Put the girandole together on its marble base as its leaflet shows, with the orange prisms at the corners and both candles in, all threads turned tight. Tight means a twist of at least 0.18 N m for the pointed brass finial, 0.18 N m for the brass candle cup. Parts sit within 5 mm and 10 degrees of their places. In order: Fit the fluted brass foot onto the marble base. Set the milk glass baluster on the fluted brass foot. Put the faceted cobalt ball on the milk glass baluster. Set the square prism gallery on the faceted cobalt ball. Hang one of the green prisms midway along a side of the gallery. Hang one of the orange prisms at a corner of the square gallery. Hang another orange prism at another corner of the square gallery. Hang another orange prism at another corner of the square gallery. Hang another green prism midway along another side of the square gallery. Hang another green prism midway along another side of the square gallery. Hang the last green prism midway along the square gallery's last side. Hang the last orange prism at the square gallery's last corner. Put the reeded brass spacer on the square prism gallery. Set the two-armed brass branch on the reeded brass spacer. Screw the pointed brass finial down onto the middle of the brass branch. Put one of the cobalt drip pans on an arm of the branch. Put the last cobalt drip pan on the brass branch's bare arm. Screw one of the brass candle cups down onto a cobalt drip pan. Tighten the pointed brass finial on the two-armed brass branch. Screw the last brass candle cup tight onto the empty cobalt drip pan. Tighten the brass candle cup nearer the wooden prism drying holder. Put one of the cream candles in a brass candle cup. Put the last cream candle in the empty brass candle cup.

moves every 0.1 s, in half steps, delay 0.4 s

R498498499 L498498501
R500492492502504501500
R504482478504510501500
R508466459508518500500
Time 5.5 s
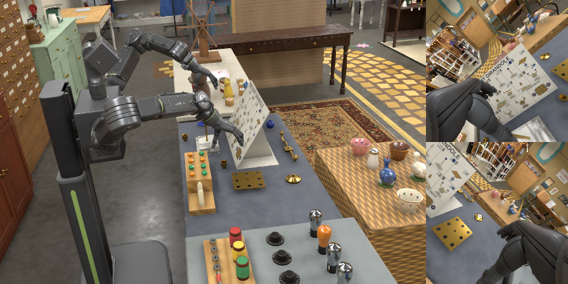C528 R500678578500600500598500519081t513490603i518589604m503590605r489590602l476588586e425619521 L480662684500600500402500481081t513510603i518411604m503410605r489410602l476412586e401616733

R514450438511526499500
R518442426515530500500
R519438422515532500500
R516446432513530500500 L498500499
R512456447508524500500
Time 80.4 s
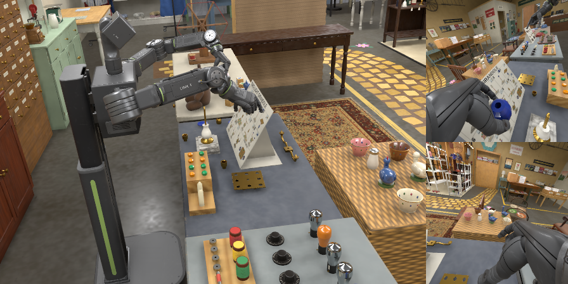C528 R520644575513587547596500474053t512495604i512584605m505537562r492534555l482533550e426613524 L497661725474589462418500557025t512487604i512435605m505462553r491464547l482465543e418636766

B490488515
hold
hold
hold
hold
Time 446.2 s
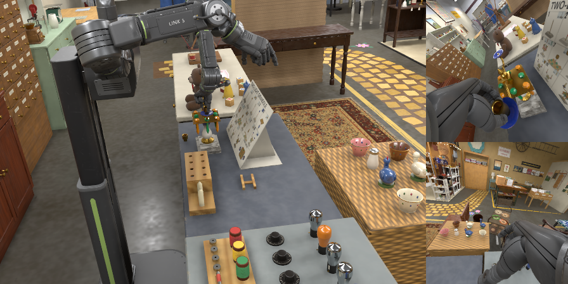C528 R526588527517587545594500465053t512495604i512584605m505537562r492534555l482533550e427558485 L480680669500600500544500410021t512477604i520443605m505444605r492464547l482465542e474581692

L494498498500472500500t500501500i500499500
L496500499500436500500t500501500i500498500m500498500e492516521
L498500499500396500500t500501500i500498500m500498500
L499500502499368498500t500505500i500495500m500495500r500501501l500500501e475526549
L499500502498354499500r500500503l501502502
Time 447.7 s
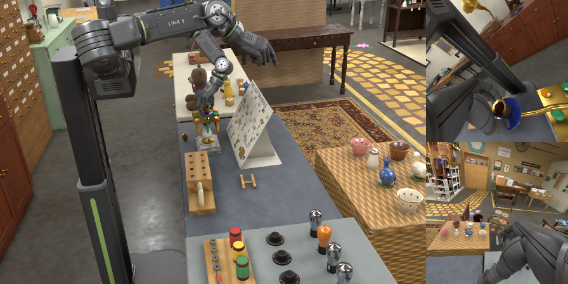C528 R526588527517587546594500465053t512495604i512584605m505537562r492534555l482533550e427558485 L480680668501600501580499559035t512485604i520437605m505437605r492466554l482468549e455591717

L496498501499368498500e413506533
L495496496497380497500e424516523
L496494493495392496500e430532517
L498494493495396494500
L499494496497398495500
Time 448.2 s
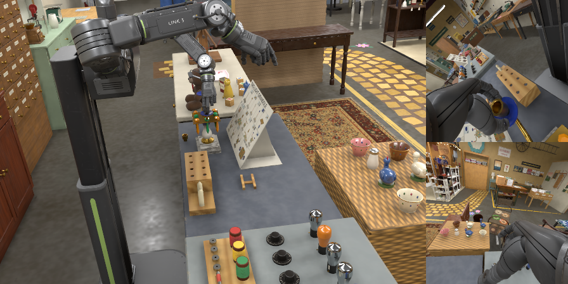C528 R526588527517587545594500465053t512495604i512584605m505537562r492534555l482533550e427558485 L480680670499600503489497599035t512485604i520437605m506437605r492466556l482468550e433595730

L502492499498418493500
hold
L502494499498476493500
hold
hold
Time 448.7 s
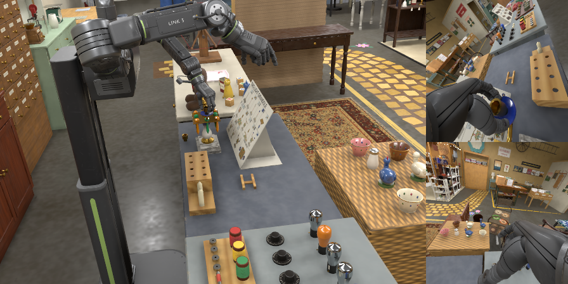C528 R526588527517587545594500465053t512495604i512584605m505537562r492534555l482533550e427558485 L479681669497600502423497564035t512485604i520437605m506437605r492466556l482468550e420600733

hold
hold
Lt500499500i499502500m500501500
Lt500494500i499507500m500506500
Lt500489500i500511500m500511500
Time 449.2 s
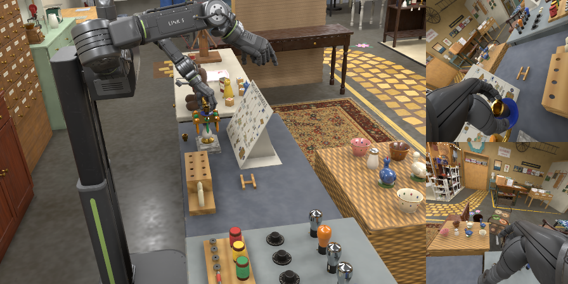C528 R526588527517587545594500465053t512495604i512584605m505537562r492534555l482533550e427558485 L480680669500600500411500545035t512485604i520437605m506437605r492466556l482468550e418602733

Lt501494500i500503500m500502500r500500499
Lt502485497i499506498m499505498r500500498l501499498
Lt503475491i498511496m499510495r500500497
Lt503471488i498514495m499513494
Lt503471488i498516495m500514495r500500498l500500498
L500498500i498517495r500500498
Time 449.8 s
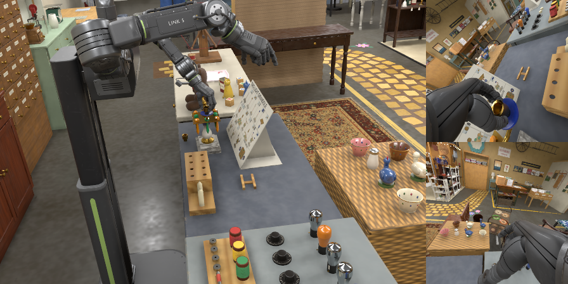C528 R526588527517587545594500465053t512495604i512584605m505537562r492534555l482533550e427558485 L480680669500600500411500545025t512480605i520443606m506442605r492466555l482468550e418602733

L500498500500516500500r500500498l500500498
L498498499500538500500r500500498l501499498
L498500499499564502500
L498500499500582500500i498516494r500500498l500500498
L500498500500592500500e542472494
L500498500501600498500t504473489i497515495r500499498l500500498
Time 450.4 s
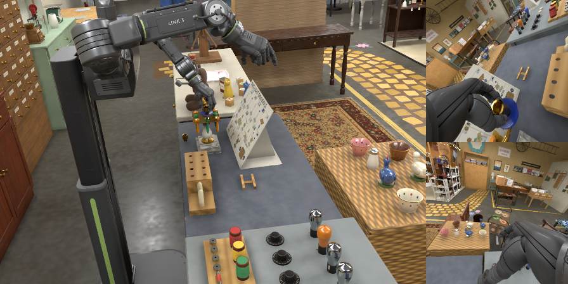C528 R526588527517587545594500465053t512495604i512584605m505537562r492534555l482533550e427558485 L480680669500600500411500546021t512477604i520444605m506444605r492467551l482467547e418602733

L500498500498610499500
L501498498498620499500
L499498496496632501500
L499498496496642501500t502472488i498517494r499499499l500499500e594516459
L497498495496650501500
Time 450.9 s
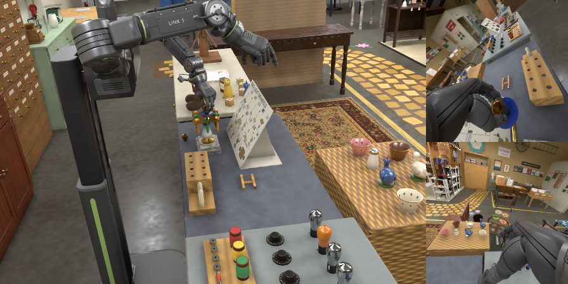C528 R526588527517587545594500465053t512495604i512584605m505537562r492534555l482533550e427558485 L480680669499600501441499581021t512477604i521444605m506443605r492467549l482466544e423598733

L497498495498652501500e612504437
L497498495499654502500e615486428
L497498497501648502500e619468416
L497496497503634503500e606452417
L496496499503610503500e582458428
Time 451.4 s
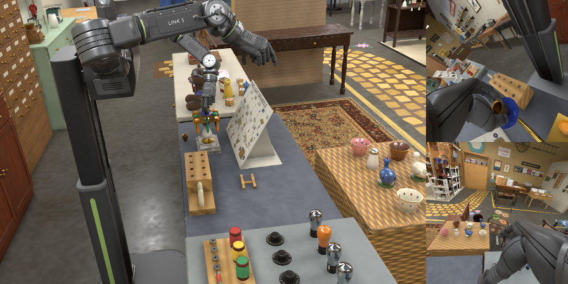C528 R526588527517587545594500465053t512495604i512584605m505537562r492534555l482533550e427558485 L480680669501600501533499594021t513477604i519443605m506444605r491465547l482465543e438600727

L496496499504572501500t500470487i499515495m499512495r500499499
hold
L498498499502516501500
hold
hold
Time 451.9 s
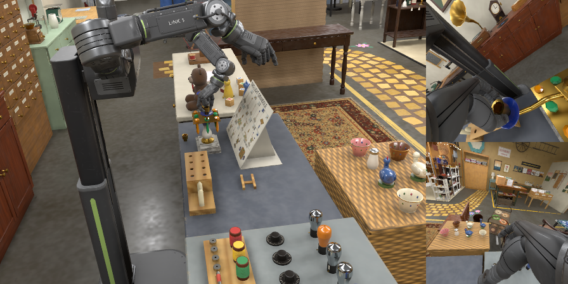C528 R526588528517588545594500465053t512495604i512584605m505537562r492534555l482533550e427558485 L480680669501600499594500534021t514478604i519444605m506445605r491465547l482465543e458594713

Lt500471488
L496498499502508501500e509494490
L496498499500536500500e525480472
L496498499501560498500t500472488m500511495
L496498499501572498500e539472453
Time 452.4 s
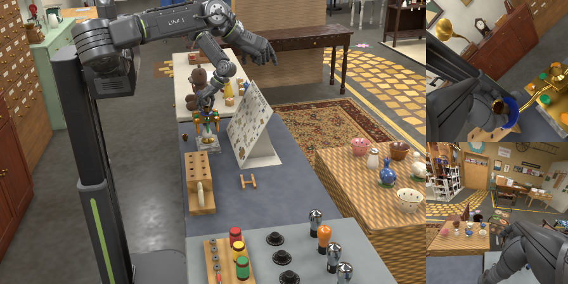C528 R526588527517587545594500465053t512495604i512584605m505537562r492534555l482533550e427558484 L480680669500600500599500512021t514477604i521444605m505445605r491464547l482465543e462593710

L496496499502564501500e536468450
L496496499502544501500
hold
hold
hold
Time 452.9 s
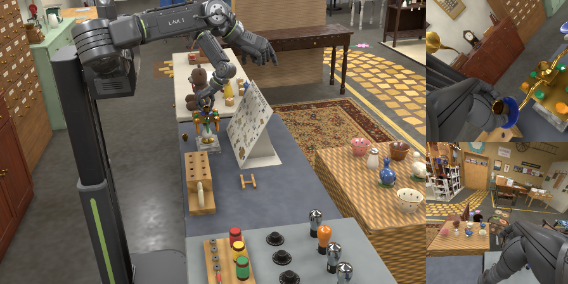C528 R526588527517588545594500465053t512495604i512584605m505537562r492534555l482533550e427558484 L480680669500600499599500487021t513477604i521444605m506444605r491464547l482465543e465590706

hold
hold
L498498499502522499500
L496498499501540498500
L496498499500540500500
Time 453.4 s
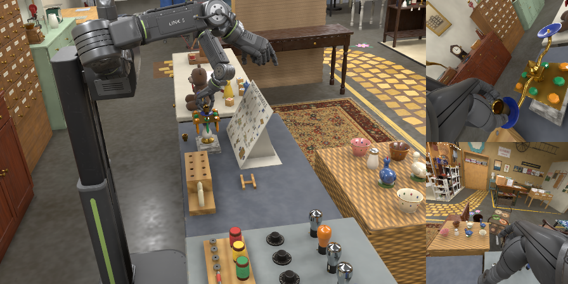C528 R526588527517587545594500465053t512495604i512584605m505537562r492534555l482533550e427558485 L480680669500600499595500469021t514477604i521443605m506444605r491464547l482465543e468587702

L496498501500526500500
L498498501t498472488i497516495m499512495
hold
hold
L498498499500518500500e508492486
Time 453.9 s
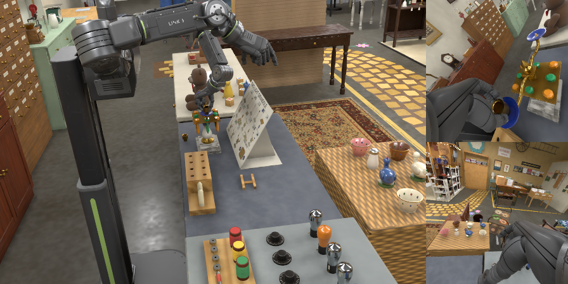C528 R526588527517587545594500465053t512495604i512584605m505537562r492534555l482533550e427558485 L480680669500600500589500454021t514477604i521443605m506444605r491464547l482465543e469586700

L496498499500534500500e513484477
L496498499500532500500
hold
L498498501500510500500
hold
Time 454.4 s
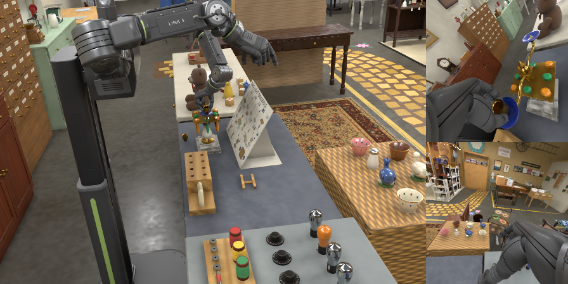C528 R526588527517587545594500465053t512495604i512584605m505537562r492534555l482533550e427558485 L480680669500600500585500448021t514477604i521443605m505444605r491464547l482465543e470586699

hold
hold
hold
Lt498473489
L497496503
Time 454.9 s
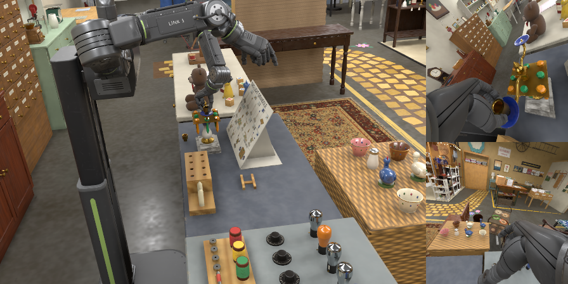C528 R526588527517587545594500465053t512495604i512584605m505537562r492534555l482533550e427558485 L480680668500600500579500438021t513477604i521443605m505445605r491464547l482465543e471584697

hold
hold
L497496503501518498500e505490489
L497496503501534498500
L497496503500532500500
L499496504500522500500
L499498504500510500500
Lt498473489m501511496
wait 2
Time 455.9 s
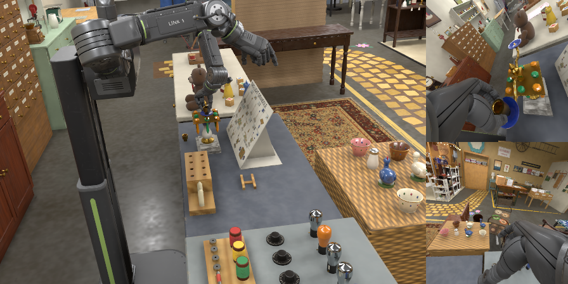C528 R526588527517587546594500465053t512495604i512584605m505537562r492534555l482533550e427558484 L480680669500600500570500428021t512477604i521443605m505445605r491464547l482465543e472583695

L497498503500518500500
L497498503500534500500m500510496
L497496503500532500500
Lt498474490
L499498504i497516495
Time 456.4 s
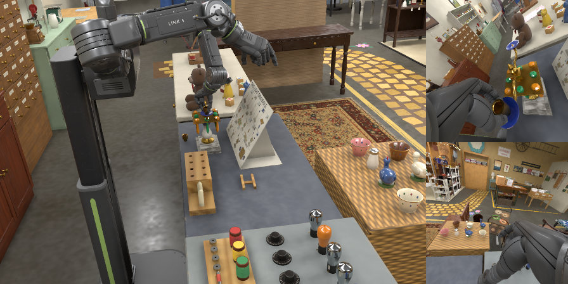C528 R526588527517587546594500465053t512495604i512584605m505537562r492534555l482533550e427558485 L480680669500600500568500427021t512477604i521443605m506444605r491464547l482465543e472583695

Lt502475491m499508497
hold
hold
Lt501487497i499508498m500504499
Lt500500499i501500500m501500500
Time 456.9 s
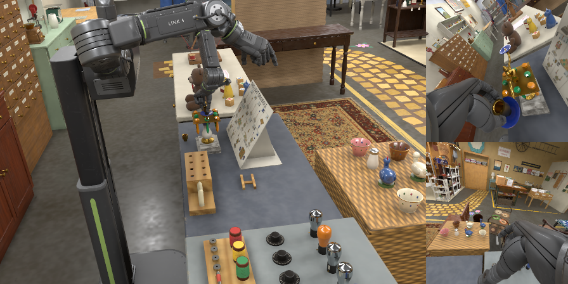C528 R526588527517587546594500465053t512495604i512584605m505537562r492534555l482533550e427558485 L479680669500600500556500417020t510477604i520443605m506445605r491464547l482465543e473582694

Lt500501500i500499500m501499500
L499498502500502500500t500501500i500498500m501498500
Lt500501500i500498500m500498500
Lt500501500i500497500m500498500
Lt501506500i500495500m500494500r500501503l500500501
Lt502505500i500497499m499493499l500502504
Lt502503500i500498500m499496500r500501506l500501503
Lr500501504
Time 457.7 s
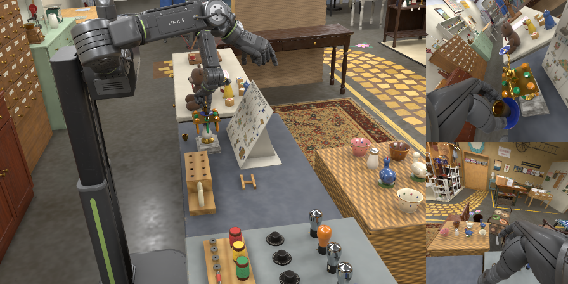C528 R526588527517587545594500465053t512495604i512584605m505537562r492534555l482533550e427558485 L480680669500600500555500417027t510480604i520440606m506442605r491464547l482465543e473582694

Lt501500500r500500503l501501503
Lm500501500r500500502
hold
Lr500500501l500500502
Lr500500501
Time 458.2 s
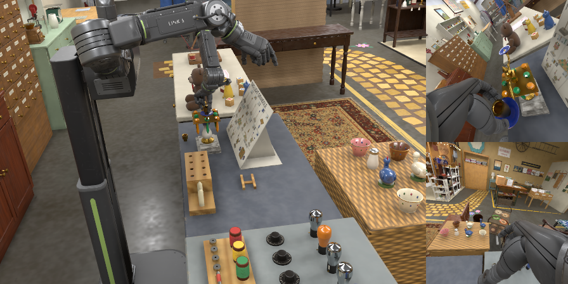C528 R526588527517587545594500465053t512495604i512584605m505537562r492534555l482533550e427558485 L480680669500600500555500417036t511485604i520436606m505436605r491466553l482466546e473582694

hold
Lr500501501
L497500503501476498500
L499500504501434498500e489510522
L499500504500394500500
L499500504498372499500e473522548
L499498504498370499500
L499498504498382499500
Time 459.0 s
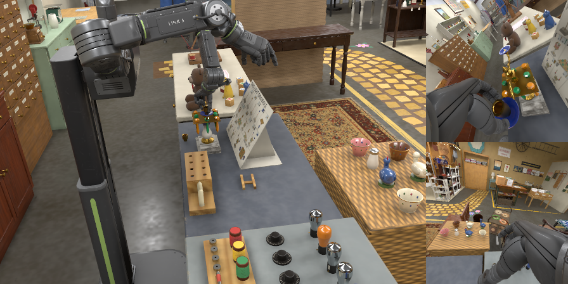C528 R526588527517587545594500465053t512495604i512584605m505537562r492534555l482533550e427558485 L480680669500600500557500418036t512485604i520436606m505437605r491466555l482467550e473582694

L499498504500408500500e471510541
L499498504500444500500
L499498502
hold
hold
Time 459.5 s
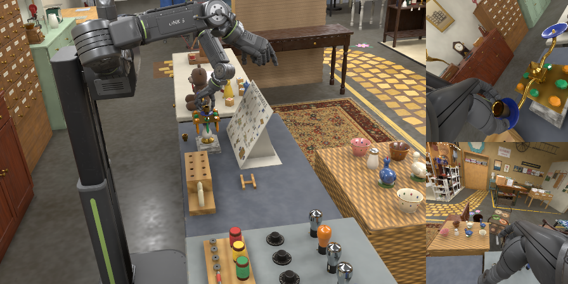C528 R526588527517587545594500465053t512495604i512584605m505537562r492534555l482533550e427558485 L480680669500600500598500482036t512485604i520436606m505437605r491466556l482467550e468586703

hold
hold
hold
hold
L496500501
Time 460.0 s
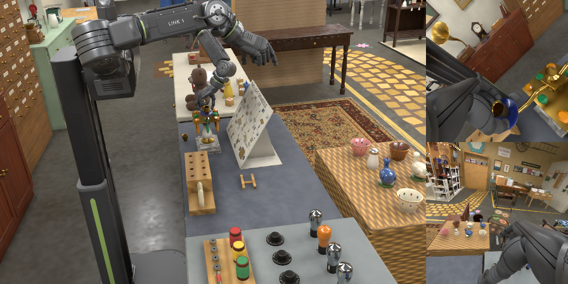C528 R526588527517587545594500465053t512495604i512584605m505537562r492534555l482533550e427558485 L480680669500600501600500506036t512485604i520436606m505437605r491466556l482467550e465586706

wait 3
Lt501497500i500504499m500503500
Lt501492500i500510500m500508500
L498500499t501496500i500504500m500504500
Lt501491499i500504499m500504499r500500499l500500499
Lt501482495i499507497m500507497r500500498l501500498
Lt503472489i498513495m500513494r500500497
L496498501t502472489i498513496l501500498
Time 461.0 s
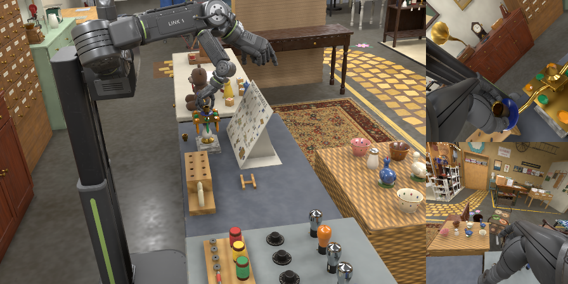C528 R526588527517587545594500465053t512495604i512584605m505537562r492534555l482533550e427558485 L480680669500600500600500506026t513481604i520442606m505442605r491466556l482467550e465586706

Lt503472489i498514496m499514495r500500498l501500498
L496498501500502500500r500500498
L496498501500512500500r500500498l500500498
L496498499500526500500r500500498l500500498
L496498499500536500500
L498498499500540500500t502471488r500500498l500499498
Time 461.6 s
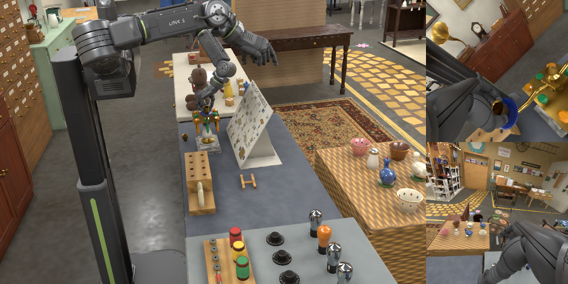C528 R526588527517587545594500465053t512495604i512584605m505537562r492534555l482533550e427558485 L480680669500600500600500506021t513477604i520444604m506443604r492467553l482467548e465586706

L498498501500530500500
hold
Lt497472488m501511495r500499499l500499499
hold
hold
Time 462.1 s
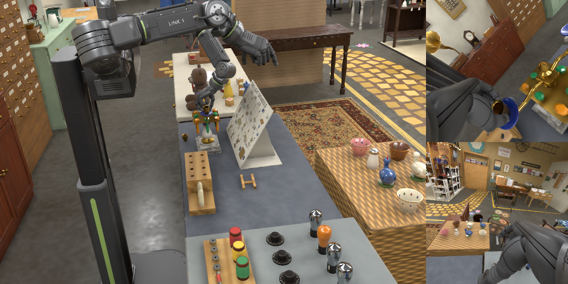C528 R526588527517587545594500465053t512495604i512584605m505537562r492534555l482533550e427558485 L480680669500600500600500492021t515478604i520444605m504445605r492467550l482467545e467586704

L497498503500518500500
L497498503500534500500t495472488r500499499l500499499e511492483
L497498503500534500500
hold
Lt493472488r499499499
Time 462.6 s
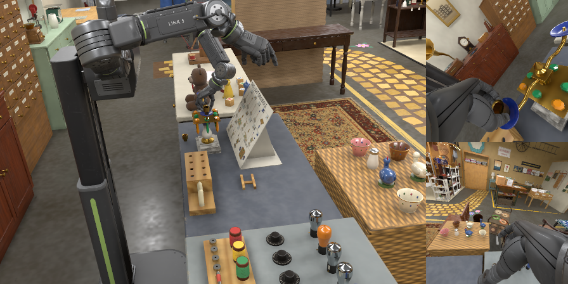C528 R526588527517587545594500465053t512495604i512584605m505537562r492534555l482533550e427558485 L480680669500600500598500483021t517478604i519444605m505445605r492466548l482466543e468586703

L498498501
hold
Lt492473489m500512495r500499500
hold
hold
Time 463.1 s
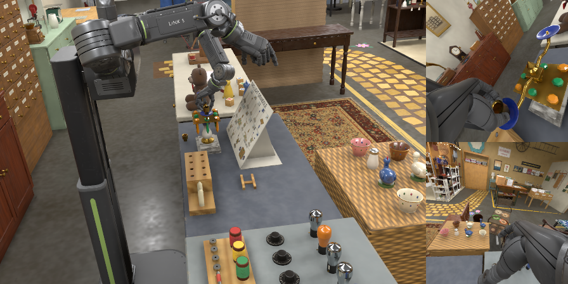C528 R526588527517587545594500465053t512495604i512584605m505537562r492534555l482533550e427558485 L480680669500600500595500468020t517477604i519444605m505444605r492465547l482465542e469585701

Lt491473488
L498498499
hold
hold
L498498499500518500500
L498498499500534500500t493473489
L498498499500534500500
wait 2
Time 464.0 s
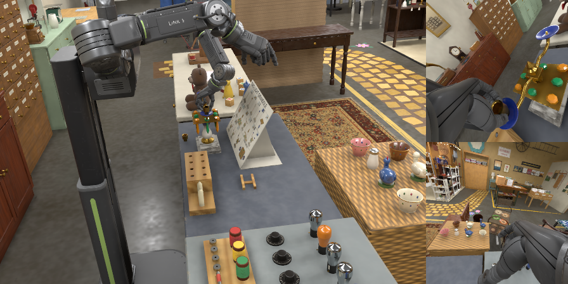C528 R526588527517587545594500465053t512495604i512584605m505537562r492534555l482533550e427558485 L480680669500600500595500467021t514477604i519444605m505444605r491464547l482465542e469585701

L498498501
hold
Lt509477492i498518494m500513495
Lt516483495i498515496
Lt516487496i498513496m499508497
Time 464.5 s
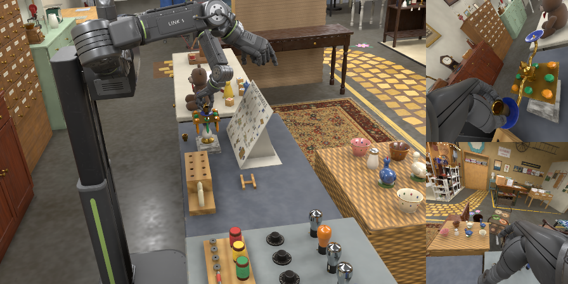C528 R526588527517587545594500465053t512495604i512584605m505537562r492534555l482533550e427558485 L480680669500600500588500453020t507476603i520443605m505445605r491464547l482465542e470585699

Lt514492499i498509498m499504500
Lt509496500i499506498m499503499
Lt508498501i499505499m500502500r500500501l500501501
Lt507505503i500499500m500498501r500501503l501502502
Lt505513505i501494501m500493502r500502506l501502505
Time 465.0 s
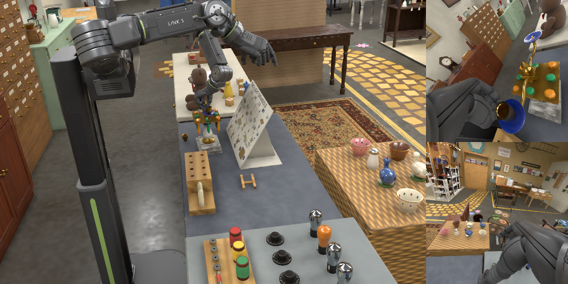C528 R526588527517587546594500465053t512495604i512584605m505537562r492534555l482533550e427558485 L479680668500600501588501452000t502460598i519452604m505453602r491464547l482465542e470585699

Lt505514505i501493501m500492502r500502507l501502506
Lt507516505
Lt510516504l500500503
Lt513517504r500500501
Lt515516503
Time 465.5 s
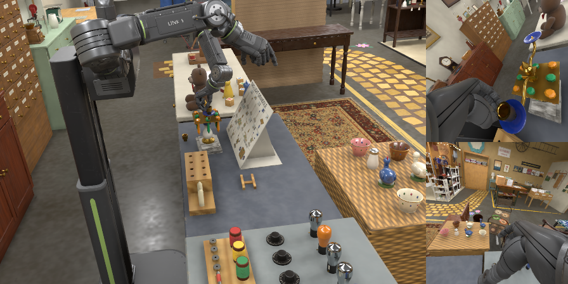C528 R525588527517587546594500465053t512495604i512584605m505537562r492534555l482533550e427558485 L479679668500600501588501452000t501463600i519450605m505451604r491465550l482466545e470585699

Lt518514502
Lt517508501
Lt517501500
Lt515497500
Lt514494499
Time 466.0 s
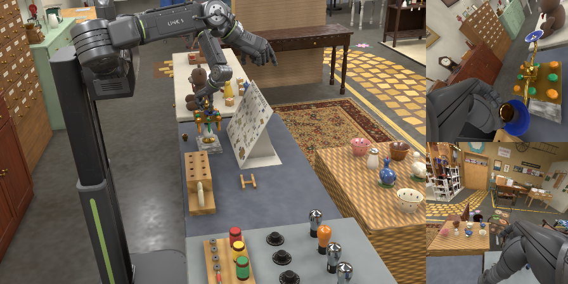C528 R526588527517587546594500465053t512495604i512584605m505537562r492534555l482533550e427558485 L480679668500600500588500452024t507482604i520445605m505445606r492466555l482467550e470585699

Lt513491499
Lt513488499
Lt513486499
Lt513488498i500498500m500497500
Li500496500m500496500
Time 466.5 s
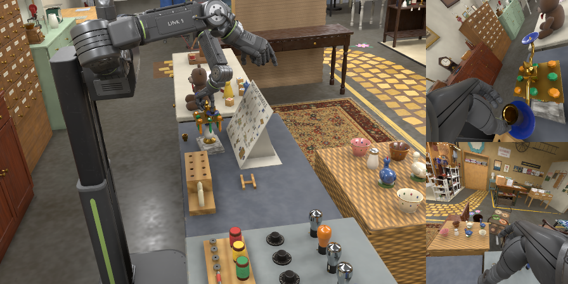C528 R525588527517587546594500465053t512495604i512584605m505537562r492534555l482533550e427558485 L480679668500600500587500451032t512489605i520445605m505445606r492466555l482467550e470585699

Lt512489497
Lt512488497
hold
Lt511487497
Lt511487497
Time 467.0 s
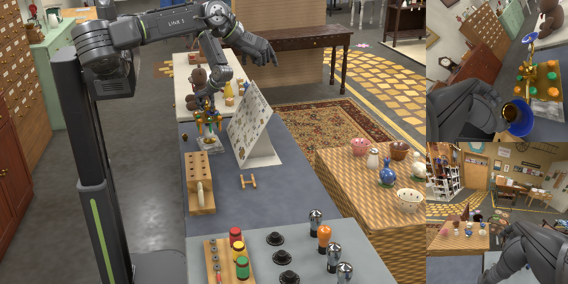C528 R526588526517587546594500465053t512495604i512584605m505537562r492534555l482533550e427558485 L480679668500600500587500451031t513486605i520442605m505442606r492466555l482467550e470585699

Lt511486497
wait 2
Lt511490498i500496500m500496500
Lt511493498i500494500m500493500
hold
Lt510493499
Lt511493499
hold
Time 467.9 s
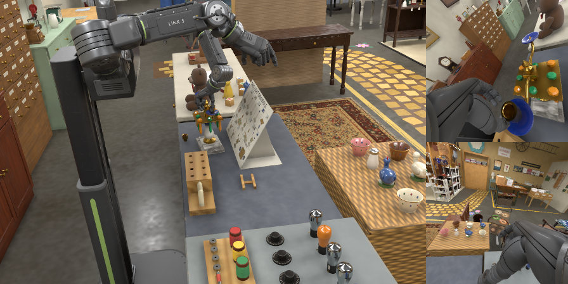C528 R526588527517587546594500465053t512495604i512584605m505537562r492534555l482533550e427558485 L480679668500600500587500451032t513484604i520439606m505439606r492466555l482467550e470585699

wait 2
L498500501
L495498494
L495492490
L494482492t509492499e505488491
L495470494t507493499e498474499
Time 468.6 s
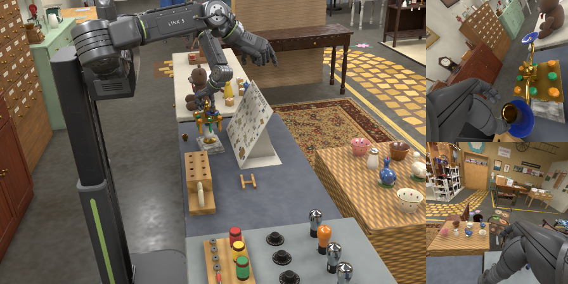C528 R526588527517587546594500465053t512495604i512584605m505537562r492534555l482533550e427558485 L480680668500600500587500451040t513487604i520435606m505434606r492466555l482467550e470585699

L496460499t505495499
L498468501t503497499
Lt501500499
Lt496504501
L498496501t493506501
